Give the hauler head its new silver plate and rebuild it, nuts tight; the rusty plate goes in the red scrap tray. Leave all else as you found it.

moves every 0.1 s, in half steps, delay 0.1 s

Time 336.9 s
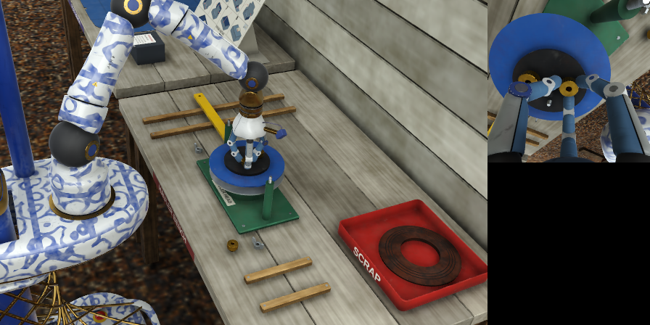C537 R516730560499600500417499444025t500479647i518510647m482510647e445627562

R501490498500406500500t500497499i502501499m498501499
R498492499500384500500t500497500
R498496499500380500500t500499500m498501500
R500500500500380500500t500499500i501501500m498501500
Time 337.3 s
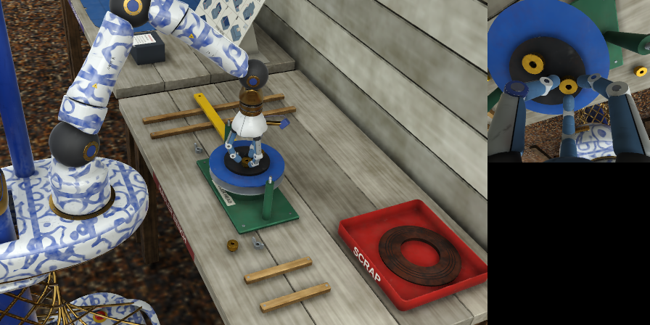C537 R516728560500600499471499404030t500476646i520511646m480511646e446624555

R502500501500380500500t500499500m499501500
R500500500499380502500
R500498500499380502500
R500500500502380501500
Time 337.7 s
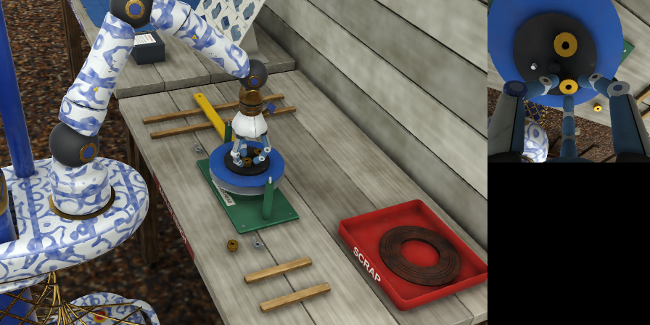C537 R516728560500600499546499411033t500475646i521512646m479512647e447623550

R500500500502380501500
R500500500500380500500
R500500500500380500500
R500500500500380500500i501500500
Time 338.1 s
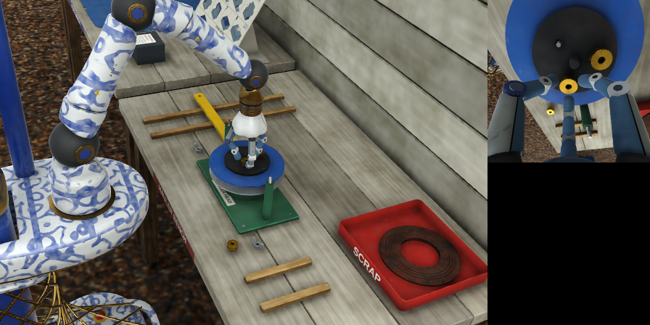C537 R516728560500600500598500479033t500475646i521512646m479512647e449621544

R501498498500380500500
R500498500500380500500
R500500500499380502500
R498500499499380502500
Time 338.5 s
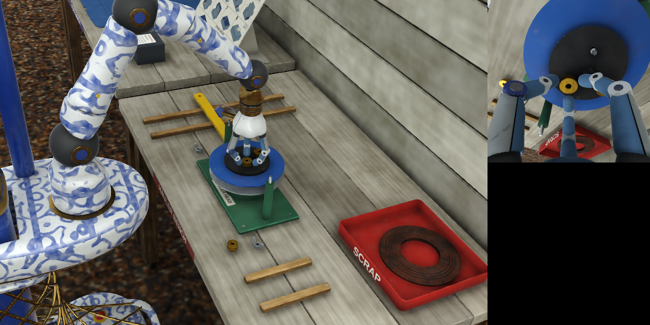C537 R516728560500600500578500562033t500475646i521512646m479512647e451621540

R500500500500380500500
R500500500500380500500e503498488
R500500500500380500500
R500500500500380500500
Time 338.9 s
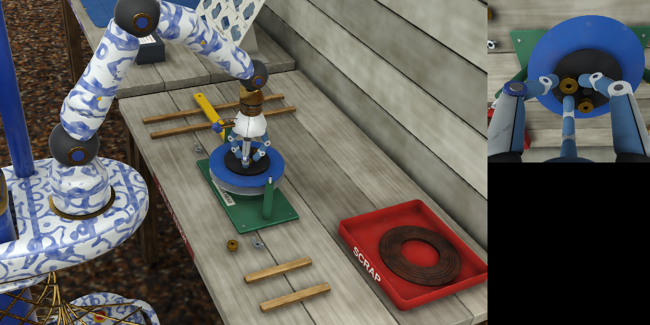C537 R516728560500600500502500600033t500475646i521512646m479512647e452621536

R498500499500380500500
R498500499500380500500
R500500500500380500500
R500504500500380500500
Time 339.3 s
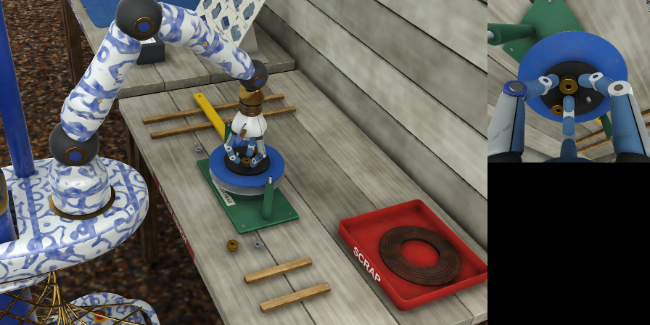C537 R516728560500600500424500565033t500475646i522512646m479512647e454621532

R500508500500388500500
R500506500500428500500
hold
hold
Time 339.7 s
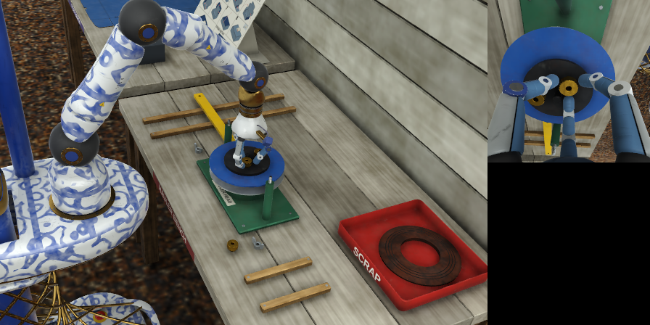C537 R516729560499600500400499495033t500475646i522512646m479512647e456621528

R500500500
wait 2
R500500500
R500502500
hold
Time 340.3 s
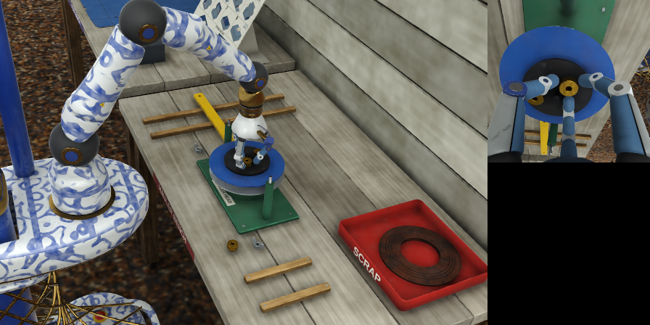C537 R516730560500600500400500495033t500475646i522512646m479512647e456621529

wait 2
Rt500504500i497498500m504498500
R500498500500502500500
R500498500500504500500t500504500i497498500m504498500
R500500500t500504500i496498500m504497500
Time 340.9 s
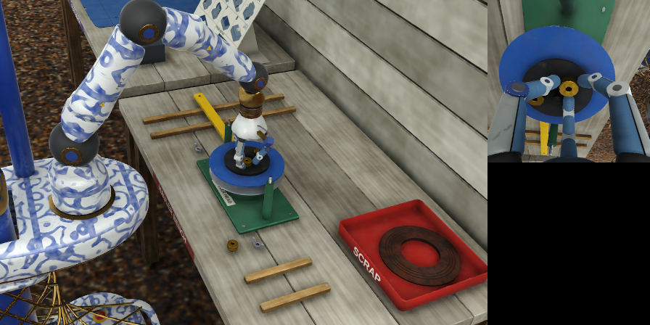C537 R516730560500600500400499495028t500478646i520511646m481511647e456622529

R500500500500502500500t500499501m505497500
R500500500500512500500t500501499i498499499m503498498
R500500500500552500500t500507497i492496496m509495495
R500500500500594500500t500512495i486493493m514492492
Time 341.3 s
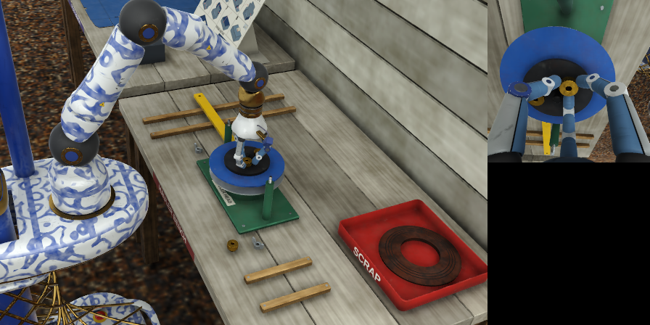C537 R516730560499600500400500505025t500479646i518510646m483510647e456621529

R501500498500616500500t500513494i484492492m515490491
R500500500500620500500i485492492
R500498500500620500500
R500498500500620500500
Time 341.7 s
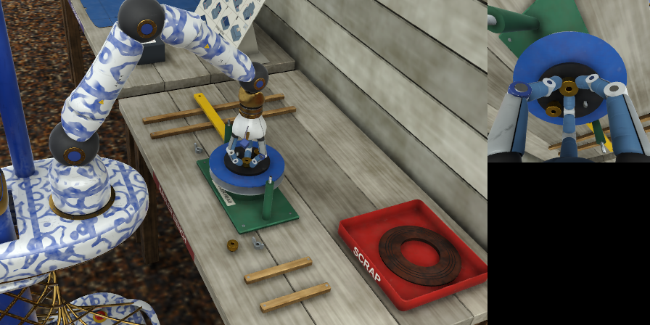C537 R516730560499600500428500569022t500481646i517510646m484510646e455621532

R500498500500620500500
R500498500500620500500
R500498500500620500500
R498498499500622500500e488500527
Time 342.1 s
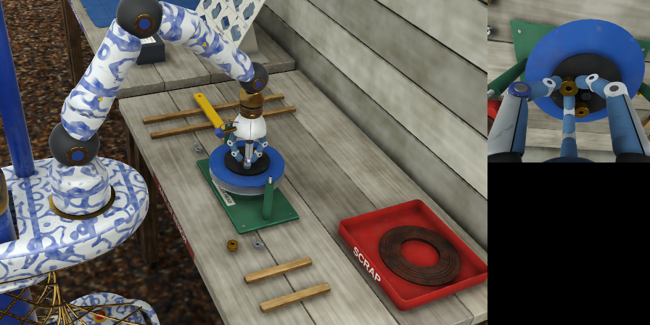C537 R516730560499600500507500600022t500481646i517509646m484510646e453621536

R498498499500620500500
R500498500500620500500
R500498500500620500500
R500498500500620500500
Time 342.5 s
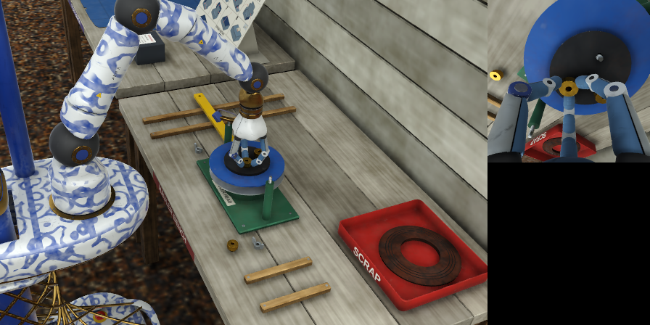C537 R516730560499600500582500558022t500481646i517509646m484510646e451621542

R500498500500620500500m514489492
R500498500500620500500
R500498500500620500500
R500498500500620500500
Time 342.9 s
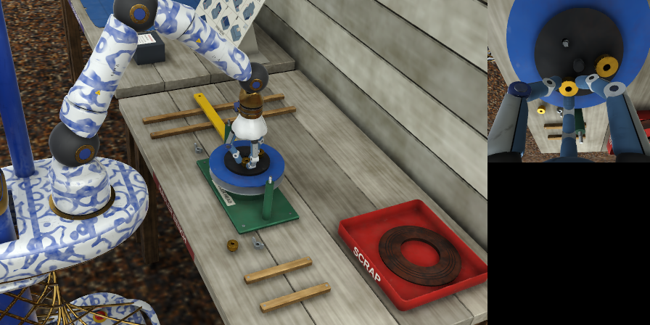C537 R516730560499600500597501474022t500481646i517509646m484509646e450622546

R500498500500620500500
R500498500498620499500
R500498500498620499500
R500498500501620498500e488510536
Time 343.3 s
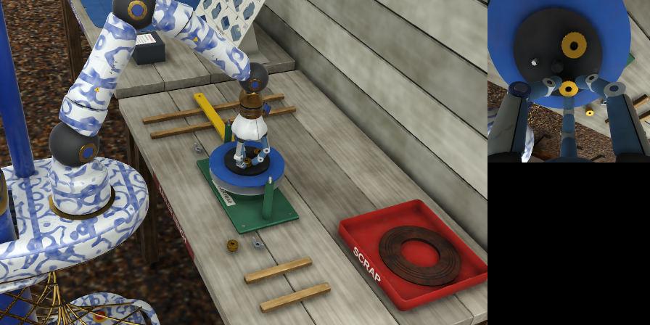C537 R516730560499600500541500409022t500481646i517510646m484509646e448623551

R500498500501620498500
R500498500500620500500
R500498500500620500500
R500498500500612500500
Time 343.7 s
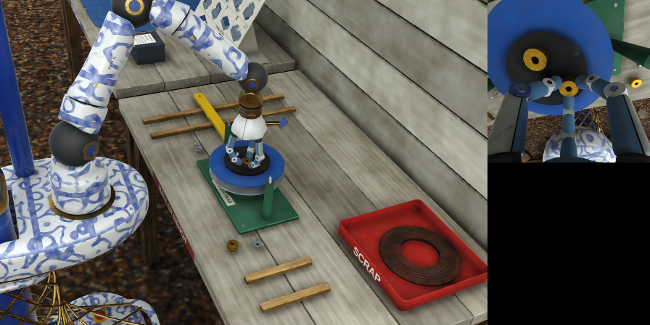C537 R516730560499600500446500416022t500481646i517510646m484509646e446627561

R500498500500570500500i487491493
R500498500500526500500
hold
hold
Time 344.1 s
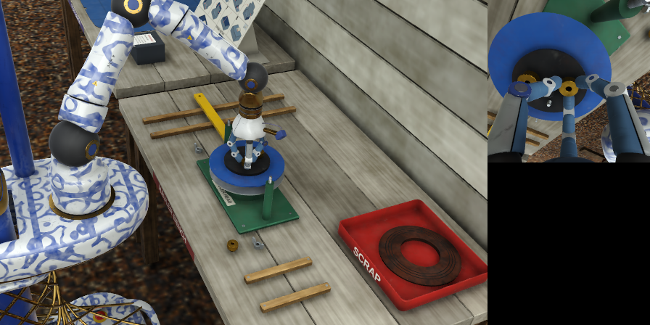C537 R516730560500600500416500445022t500481646i517509646m484509646e445628563

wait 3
R501496498
hold
hold
Rt500506498i493495497m507494497
R500496500500498500500t500500499i499500500m501500500
Rt500499500i501500500m499500500
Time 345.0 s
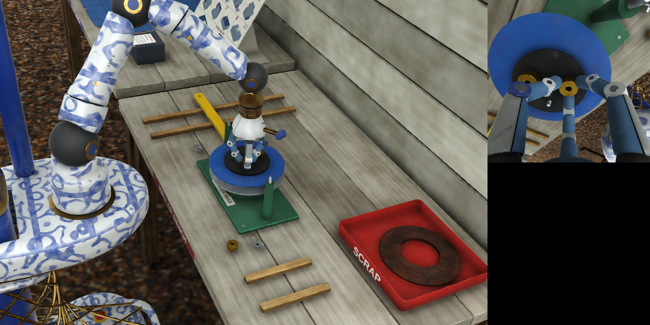C537 R516730560500600500417500445023t500480646i517510646m483510647e445628563

R500496500500488500500t500499500i501501500m499501500
R500492500498448499500t500498500i502501499m499501499
R500490500500406500500m499501499
R501492498500386500500
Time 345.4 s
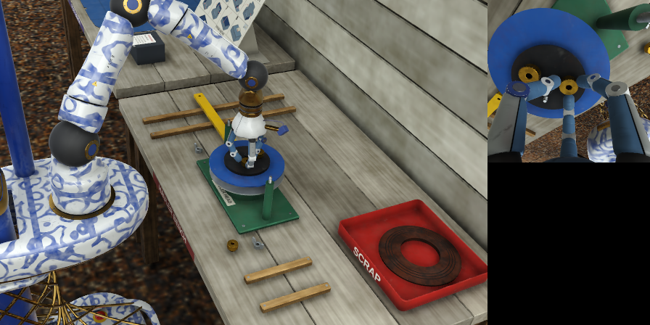C537 R516729560500600500442500419028t500477646i519511646m482511646e445626560

R501496498500380500500t500499500m497501500
R500498500500380500500i501501501
R500500500500380500500t500499500i501501501
R500500500500380500500i501501501
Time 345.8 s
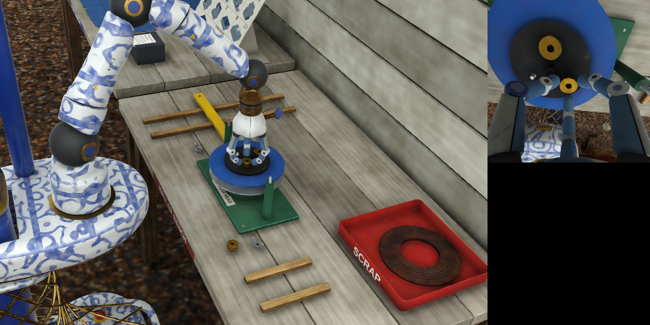C537 R516728560500600500525500403032t500476646i521512646m479512646e447623552

R500500500500378500500
R500500500499380502500
R500500500499380502500
R500498500500380500500
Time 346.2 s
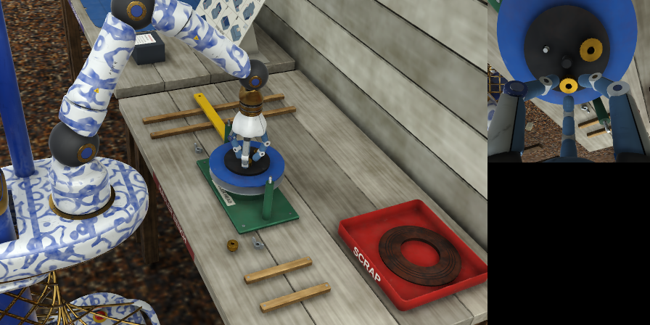C537 R516728560499600499586500449032t500476646i521512647m479512646e448622548

R500498500500380500500
R500500500500380500500
R500500500500380500500
R500500500500380500500e505500485
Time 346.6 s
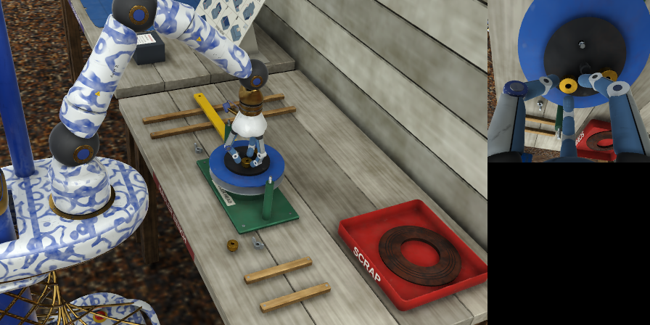C537 R516728560500600500594500534032t500476646i521512647m479512646e450621543

R500500500499380502500
R500500500499380502500
R500498500500380500500
R498500499500380500500
